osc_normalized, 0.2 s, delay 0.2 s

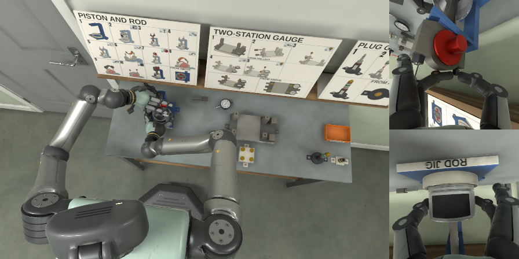R 561 60 57, 87 -1 -50, 0 100 0, 77, tips 0 -52 145, 23 78 145, 0 43 145, -23 77 145. L 599 54 220, 43 -58 -69, 76 65 -7, 7, tips 0 16 129, 23 -86 142, 0 -9 131, -23 -84 143. Base. Camera 156 -157 1307, 27 3 -96, 12 -99 0

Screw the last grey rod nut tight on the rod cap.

[0.000, 0.000, 0.000, 0.000, 0.000, 0.000, 0.02, 0.000, 0.000, 0.000, 0.000, 0.000, 0.000, 0.000, 0.000, 0.000, 0.000, 0.000, 0.000, -0.002, -0.001, 0.001, -0.001, -0.003, -0.007, 1.00, 0.000, 0.012, 0.003, 0.000, 0.009, 0.005, 0.000, -0.018, 0.010, 0.000, 0.000, 0.000, 0.000, 0.000, 0.000]
